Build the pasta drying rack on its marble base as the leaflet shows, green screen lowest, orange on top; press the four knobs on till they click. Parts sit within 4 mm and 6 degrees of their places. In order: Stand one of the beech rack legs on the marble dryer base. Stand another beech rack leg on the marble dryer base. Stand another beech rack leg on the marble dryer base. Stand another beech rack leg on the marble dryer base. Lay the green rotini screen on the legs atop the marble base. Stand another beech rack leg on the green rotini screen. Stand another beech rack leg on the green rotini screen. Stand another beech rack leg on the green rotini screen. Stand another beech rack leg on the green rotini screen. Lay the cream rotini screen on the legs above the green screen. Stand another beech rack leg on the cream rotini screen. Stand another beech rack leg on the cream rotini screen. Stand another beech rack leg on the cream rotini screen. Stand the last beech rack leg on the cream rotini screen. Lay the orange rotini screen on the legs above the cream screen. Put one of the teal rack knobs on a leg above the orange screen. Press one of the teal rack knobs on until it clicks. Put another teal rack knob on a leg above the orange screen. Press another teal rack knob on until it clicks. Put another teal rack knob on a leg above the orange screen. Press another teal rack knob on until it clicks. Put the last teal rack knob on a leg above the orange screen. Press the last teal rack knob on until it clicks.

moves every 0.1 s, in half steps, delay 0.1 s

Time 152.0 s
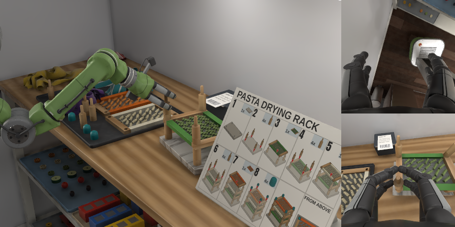C524 R490664639570562535545500411000t518494646i518507646m482519646r482482646e382664600 L263685722500600500582500442126t518574647i518426647m482426647r482574647e287651655

hold
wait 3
Rt500496501i500502501m500501500r500499500
R500500498500502500500t500466507i500531506m500524504r500475504
R500500498500504500500t500440503i500566500m500553499r500445499
R498494498t500433493i500573491m500561492r500438492
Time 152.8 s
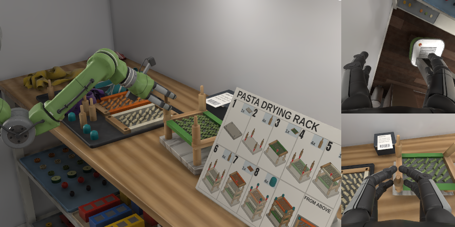C524 R490664638571562534544500410059t518461653i518536653m482542650r482458651e382665600 L263685722500600500582500442126t518574647i518426647m482426647r482574647e287651655

R498474500500502500500t500453487
R498450500t500476490i500523490
R500422500t500491495i500507496
R500410500500502500500
R497430508498514504500
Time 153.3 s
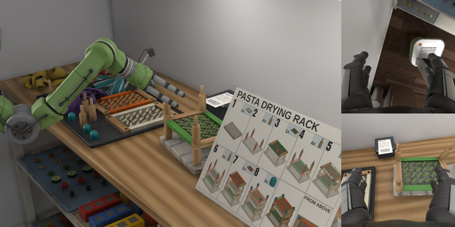C524 R490649639571562533542500409126t518413640i518586640m482585640r482415640e388659602 L263685722500600500582500442126t518574647i518426647m482426647r482574647e287651655

R493462516497526508500t500501500i500499500
R493490520497532510500t500502500
R493508520497536510500
R493516520499536510500t500501500
R493518520499534510500
